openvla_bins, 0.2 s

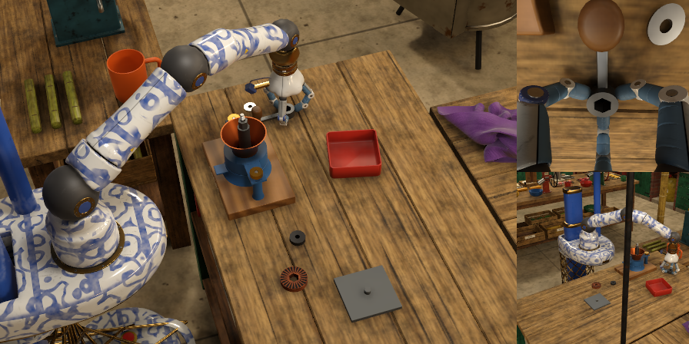R 73 -149 2143, 6 66 74, 21 -74 64, 35, tips 0 -26 133, 22 13 133, -22 13 133. Base. Camera 2295, -5 -67 -74

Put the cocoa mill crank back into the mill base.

128 128 128 128 128 128 32 128 133 125 118 122 122 138 122 122 128 128 128
